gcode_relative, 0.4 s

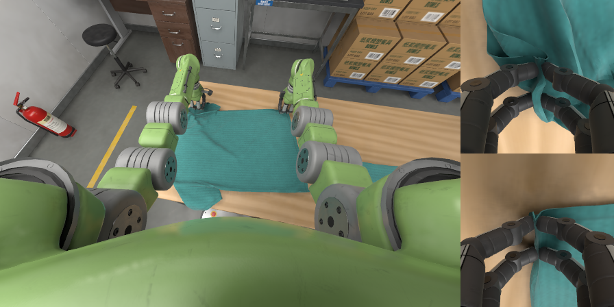R 674 -300 813, 0 1 -100, -100 -3 0, 0, tips 18 -9 144, 18 7 143, -18 8 143, -18 -6 143. L 689 173 826, 3 0 -100, -96 26 -3, 0, tips 18 9 145, 18 -6 143, -18 -8 144, -18 8 144. Base. Head 0 66. Camera 95 0 1512, 40 0 -91, 0 -100 0

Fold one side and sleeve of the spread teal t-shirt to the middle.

T2 G91 G1 X9.5 Y1.2 Z17.8 A-0.5 B-3.2 C4.6 S0.0
